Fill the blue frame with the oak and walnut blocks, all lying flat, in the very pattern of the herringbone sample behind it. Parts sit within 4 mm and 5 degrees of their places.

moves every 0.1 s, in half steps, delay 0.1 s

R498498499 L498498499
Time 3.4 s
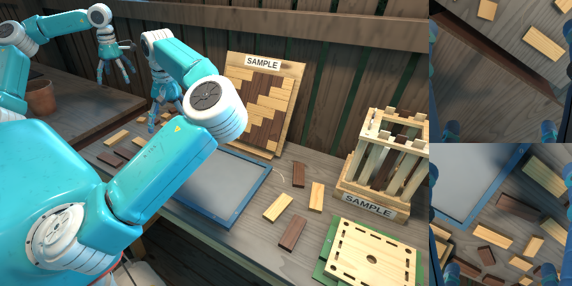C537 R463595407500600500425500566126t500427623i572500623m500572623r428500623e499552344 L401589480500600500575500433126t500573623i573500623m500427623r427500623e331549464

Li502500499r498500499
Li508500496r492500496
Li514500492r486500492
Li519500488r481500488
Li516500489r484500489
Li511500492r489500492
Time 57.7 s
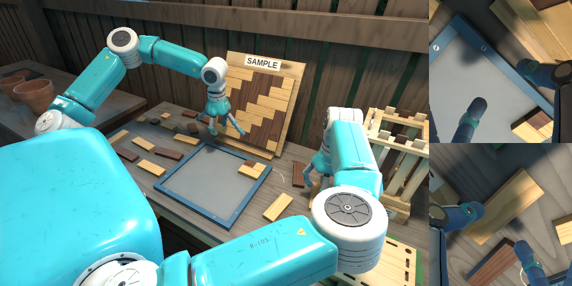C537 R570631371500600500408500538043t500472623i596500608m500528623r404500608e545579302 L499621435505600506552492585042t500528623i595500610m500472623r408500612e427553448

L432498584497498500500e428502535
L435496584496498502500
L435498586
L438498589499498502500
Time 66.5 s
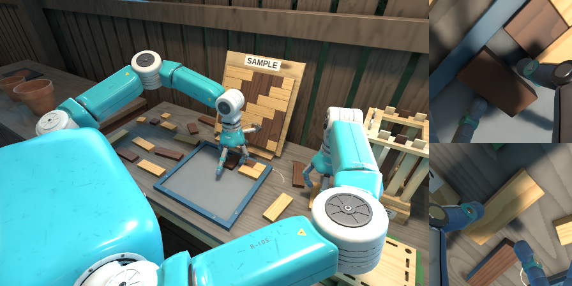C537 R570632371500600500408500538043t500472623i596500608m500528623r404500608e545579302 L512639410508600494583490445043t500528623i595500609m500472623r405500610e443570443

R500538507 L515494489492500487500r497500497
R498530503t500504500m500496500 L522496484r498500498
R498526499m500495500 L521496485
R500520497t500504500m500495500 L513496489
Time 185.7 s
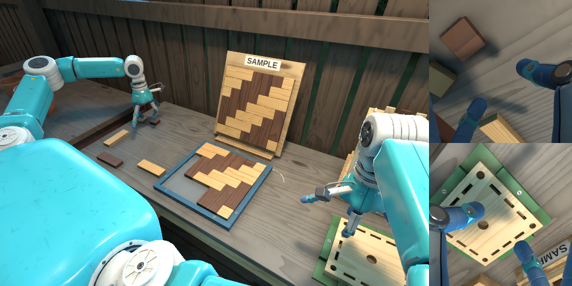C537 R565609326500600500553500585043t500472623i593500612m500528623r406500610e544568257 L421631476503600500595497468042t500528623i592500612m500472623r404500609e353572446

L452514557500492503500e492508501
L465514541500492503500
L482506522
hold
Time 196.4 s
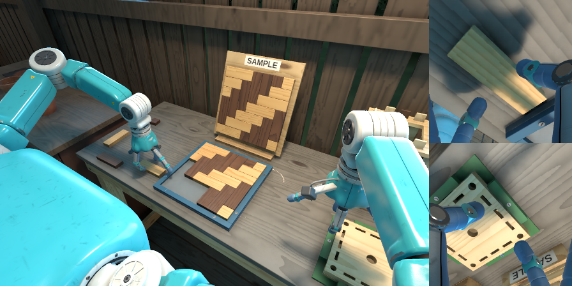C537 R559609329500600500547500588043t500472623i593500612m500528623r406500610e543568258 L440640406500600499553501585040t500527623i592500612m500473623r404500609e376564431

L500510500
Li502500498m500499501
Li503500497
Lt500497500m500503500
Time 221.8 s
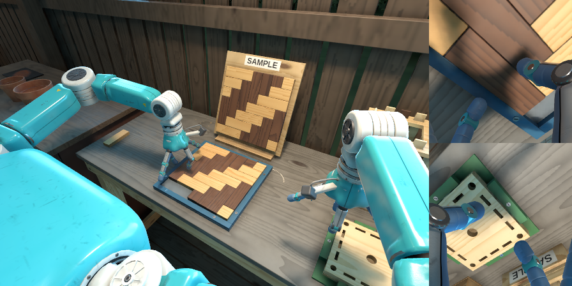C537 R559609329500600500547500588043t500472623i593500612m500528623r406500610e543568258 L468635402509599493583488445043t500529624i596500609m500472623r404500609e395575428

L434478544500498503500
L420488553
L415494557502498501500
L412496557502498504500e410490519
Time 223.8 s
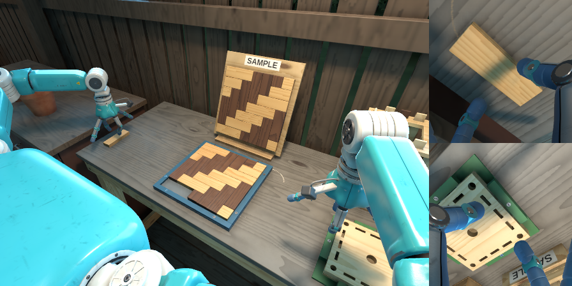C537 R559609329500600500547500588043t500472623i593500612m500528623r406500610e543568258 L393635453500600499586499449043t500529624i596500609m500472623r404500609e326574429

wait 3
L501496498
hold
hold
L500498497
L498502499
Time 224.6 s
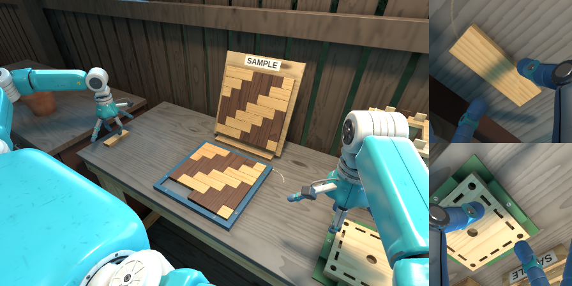C537 R559609329500600500547500588043t500472623i593500612m500528623r406500610e543568258 L394635453500600499586499449043t500529624i596500609m500472623r404500609e326574429

L497518500
L496534499t500497499m500502500
L496532499t500495499i499500501m500505499r501500501
L498522499t500497500i501500500m500502500r500500499
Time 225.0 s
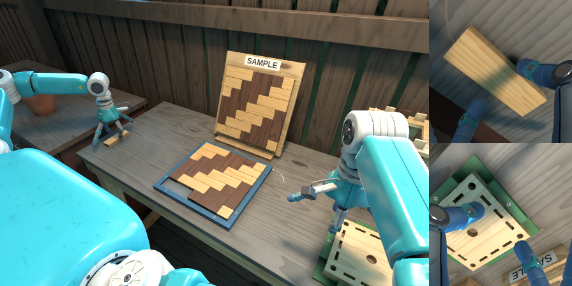C537 R559609329500600500547500588043t500472623i593500612m500528623r406500610e543568258 L393640453500600499586499449041t500527623i596500609m500472623r404500609e326575429

L498510499t500497499i500500501m500504499r501500501
Lt500501501i501500499m500500501r499500499
Lt500501500
Lt500497501i501500499m500502501
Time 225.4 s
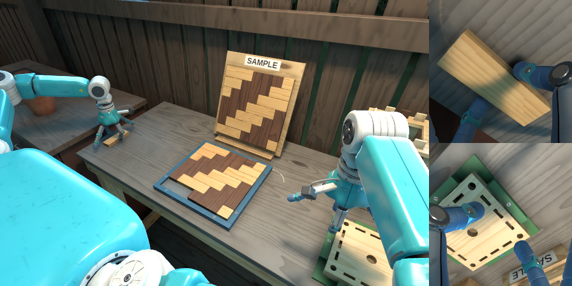C537 R559609329500600500547500588043t500472623i593500612m500528623r406500610e543568258 L393643453500600499586499449037t500525623i596500609m500475623r404500609e326577430

L501498498t500495500m500505500
Lt500495500m500506500
Lt500498499m500502499
Lt500496498i497500503m500506497r503500502
Li495500504r505500504
L498494499t500495499i495500504m500507498r505500504
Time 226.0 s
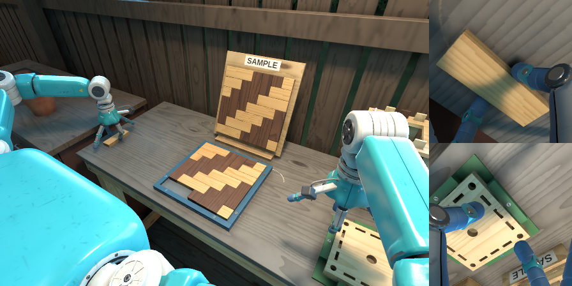C537 R559609329500600500547500588043t500472623i593500612m500528623r406500610e543568258 L393643453500600499586499449032t500522623i596500609m500477623r405500610e326577430

L498478499i496500503
L502462497503496500500i495500504r504500503
L512456487502484501500
L524458473500472500500t500495498i496500503r504500503
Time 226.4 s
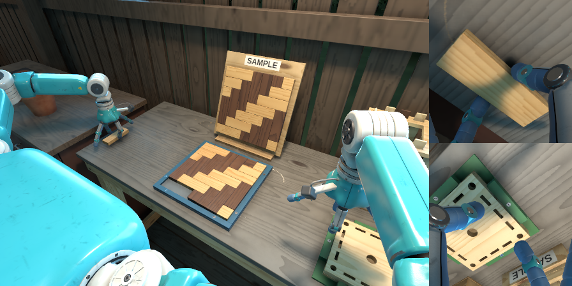C537 R559609329500600500547500588043t500472623i593500612m500528623r406500610e543568258 L393639453500600500587500450031t500522624i591500613m500477624r409500613e326575429

L542466456500466500500e530480507
L557472442500464500500
L565482434500464500500
L566494432500464500500
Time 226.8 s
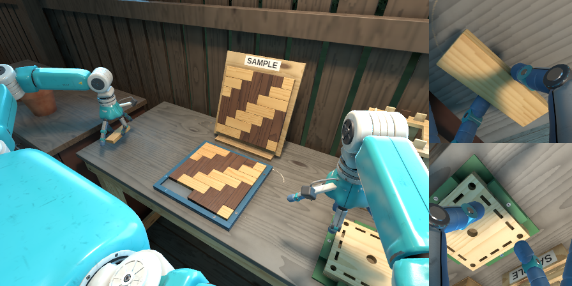C537 R559609329500600500547500588043t500472623i593500612m500528623r406500610e543568258 L404631443500600499597500476031t500522624i587500616m500477624r413500615e334571432

L565498431500462500500
L566498432500462500500
L566498432500464500500e573484508
L565496434500464500500
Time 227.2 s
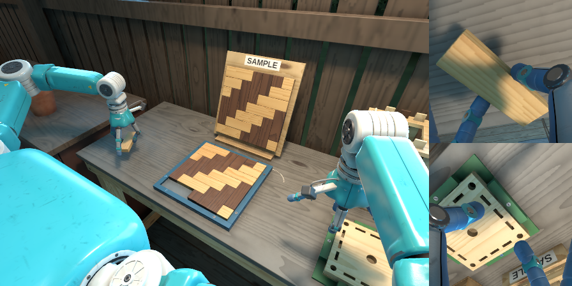C537 R559609329500600500547500588043t500472623i593500612m500528623r406500610e543568258 L417631429500600499600500500031t500522624i587500616m500477624r413500616e345570434

L565496434500464500500
L566498432500464500500
L566498432500464500500
L566498432501464498500
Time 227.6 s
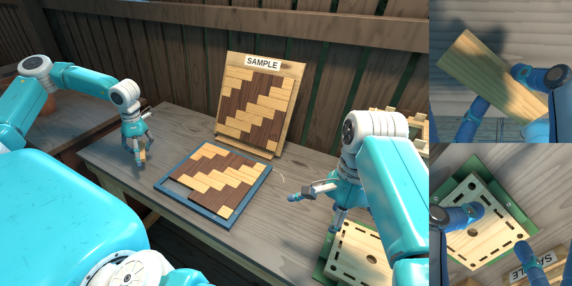C537 R559609329500600500547500588043t500472623i593500612m500528623r406500610e543568258 L432631415500600499596501527031t500522624i587500616m500477624r413500616e363567434

L565496434501462498500
L565496434500462500500
L566498432500464500500e583488466
L565500431498464499500e581486460
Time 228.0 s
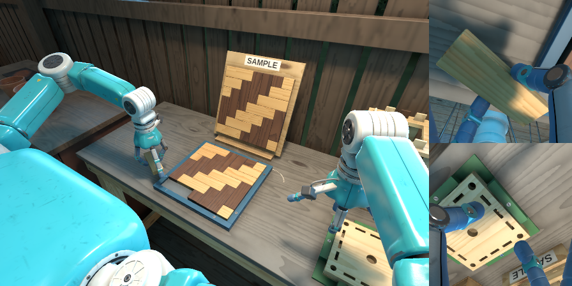C537 R559609329500600500547500588043t500472623i593500612m500528623r406500610e543568258 L447631400500600500585501552031t500522624i587500616m500477624r413500616e382565430

L562502434498464499500e576494459
L558506441501464498500
L546506454501464498500
L532504466500466500500
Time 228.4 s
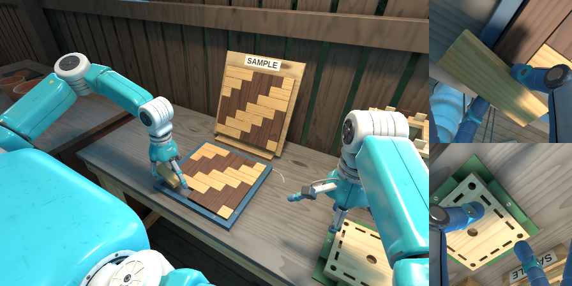C537 R559609329500600500547500588043t500472623i593500612m500528623r406500610e543568258 L461632386500600499568501573031t500522624i587500616m500477624r413500616e399564421

L516500482500480500500
hold
hold
hold
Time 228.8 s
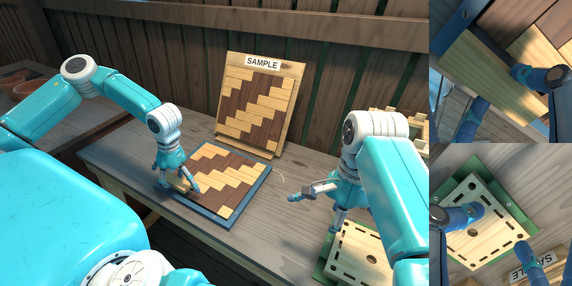C537 R559609329500600500547500588043t500472623i593500612m500528623r406500610e543568258 L466633381500600499555501583031t500522624i587500616m500477624r413500616e405563417

hold
L501512498502500497500
L503526500506500495500
L506520499506500495500
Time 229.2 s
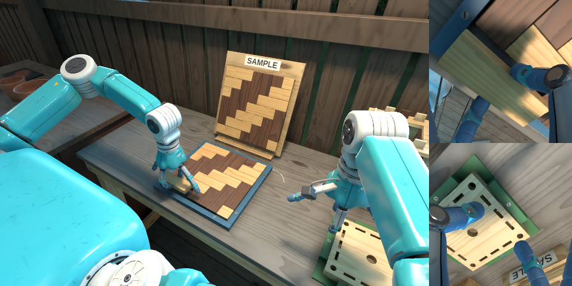C537 R559609329500600500547500588043t500472623i593500612m500528623r406500610e543568258 L466634381501600500555500583031t500522624i587500616m500477624r413500616e405564417

L506506499506500495500
L501502498513500492500
L498502496518500488500t500497499m500506498
L498500496513500492500t500499500m500502500
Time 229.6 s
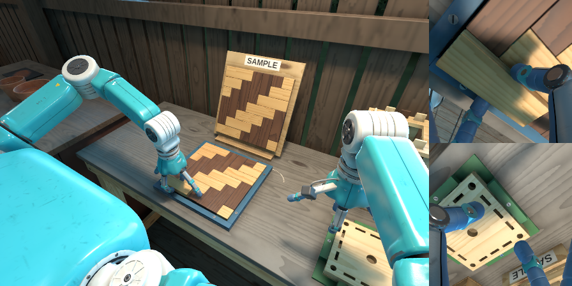C537 R559609329500600500547500588043t500472623i593500612m500528623r406500610e543568258 L467638381505600507555491583031t500521624i587500616m500476624r413500616e406563416

Lt500501500m500499500
Lt500502500m500498500
Lt500504500m500497500
Lt500505500m500496500
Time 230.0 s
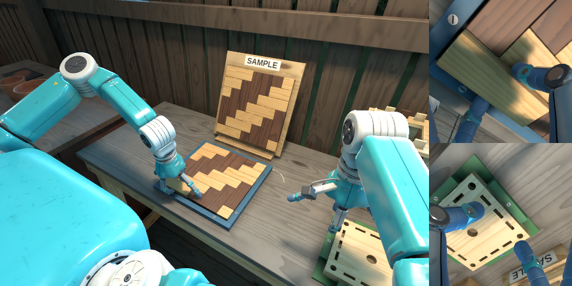C537 R559609329500600500547500588043t500472623i593500612m500528623r406500610e543568258 L467638381509599512555485582034t500523624i587500616m500475624r413500616e406562414

Lt500505499i505500497m500496499r496500497
Li507500495m500497499r493500495
Li507500494m500499499r493500494
Li505500495r494500495
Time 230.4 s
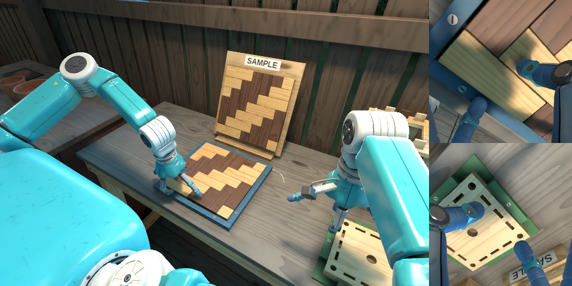C537 R559609329500600500547500588043t500472623i593500612m500528623r406500610e543568258 L467638381509599512555485582043t500528623i590500614m500472623r410500614e406562414

hold
Lt500499500
Li506500495
hold
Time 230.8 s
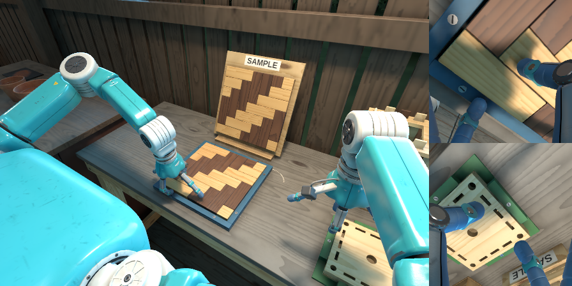C537 R559609329500600500547500588043t500472623i593500612m500528623r406500610e543568258 L467638381509599512555485582043t500528623i592500612m500472623r405500609e406562414

Li503500497
Rt500496500m500504500 L498494499i502500498
Rt500487500m500513500 L498484499495500504500
Rt500480500m500521500 L497474500491500506500t500505500i503500497m500495500
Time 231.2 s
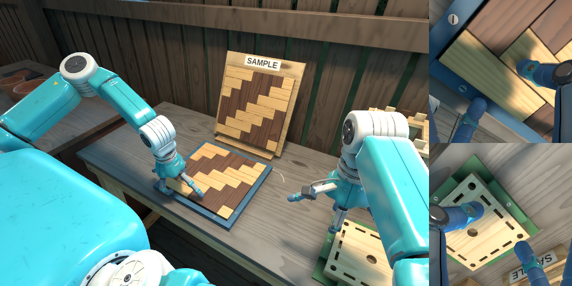C537 R559609329500600500547500588051t500468623i593500612m500531623r406500610e543568258 L467637381508599511555487582042t500528623i594500610m500472623r404500609e406561415

R498496499498500499500t500475500m500526500 L485468511492500504500t500514500m500487500
Rt500475500m500528500 L466464523495500504500t500521500m500479500
Rt500475500m500527500 L447458533496500505500t500525500m500474500
Rt500482499m500519499 L435454542498500503500t500527500m500472500
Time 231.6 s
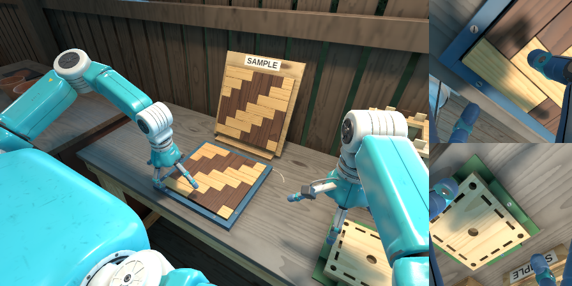C537 R559609329500600500547500588104t500441624i593500612m500558624r406500610e543568258 L462631385505600506555492583072t500544623i594500610m500458623r404500609e401560418

Rt500490499 L430452546496500502500t500523500m500476500
Rt500496499 L430450546496500502500m500482499
Rt500499500 L430448546498500503500
L431448544498500503500t500505500
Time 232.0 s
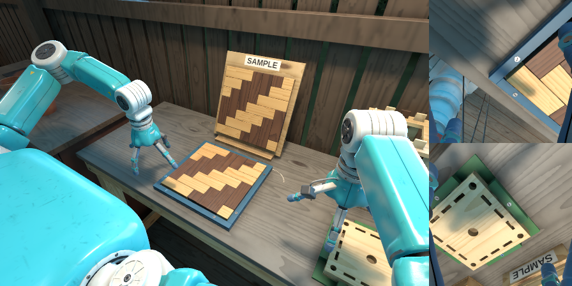C537 R559609329500600500547500588126t500427623i593500612m500572623r405500610e543568258 L447620395503600504555495583126t500570623i594500610m500429623r404500609e383556425

L434452541496500505500t500502500m500499500
L439454540495500504500e426486503
L452464532e443492501
L465474521498500503500e462500502
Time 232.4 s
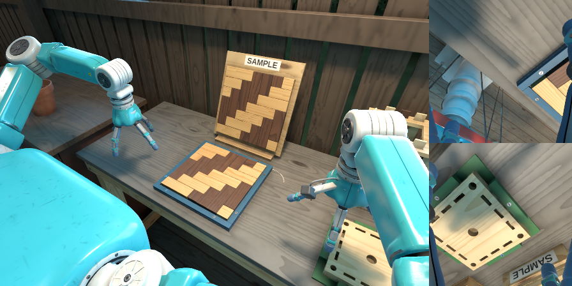C537 R559609329500600500547500588126t500427623i593500612m500573623r405500610e543568258 L433610404501600501555499583126t500572623i594500610m500427623r404500609e365553428

L481486509e483500500
L496492502
hold
hold
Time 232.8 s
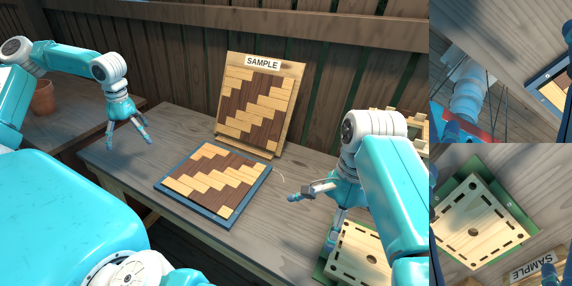C537 R559609329500600500547500588126t500427623i593500611m500573623r405500610e543568259 L429608406500600500555500583126t500572623i594500610m500427623r404500609e360552428

hold
hold
hold
L498498499
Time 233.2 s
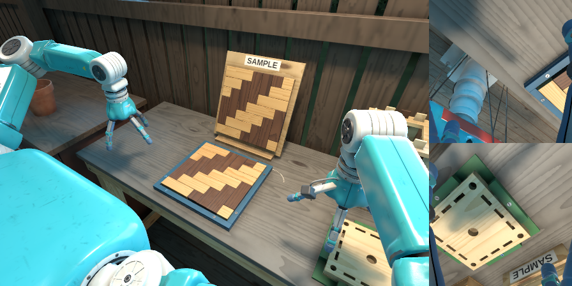C537 R559609329500600500547500588126t500427623i593500611m500573623r405500610e543568259 L429608406500600500555500583126t500572623i594500610m500427623r404500609e360552428

hold
hold
hold
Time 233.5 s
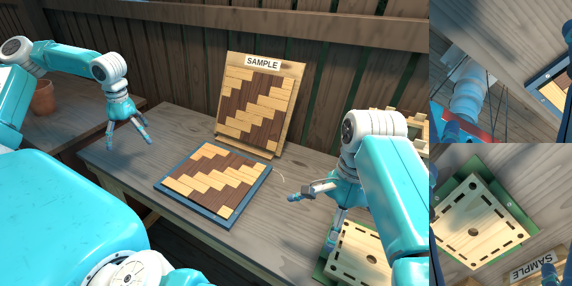C537 R559609329500600500547500588126t500427623i593500611m500573623r405500610e543568259 L429608406500600500555500583126t500572623i594500610m500427623r404500609e360552428

hold
hold
hold
hold
hold
hold
hold
hold
hold
hold
hold
hold
hold
hold
hold
hold
hold
hold
hold
hold
hold
hold
Ri503500497
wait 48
Ri503500497
hold
hold
hold
hold
hold
hold
hold
hold
hold
hold
hold
hold
hold
hold
hold
hold
hold
hold
hold
hold
hold
hold
hold
hold
hold
hold
hold
hold
hold
hold
hold
hold
hold
hold
hold
hold
hold
hold
hold
hold
Ri503500497
done
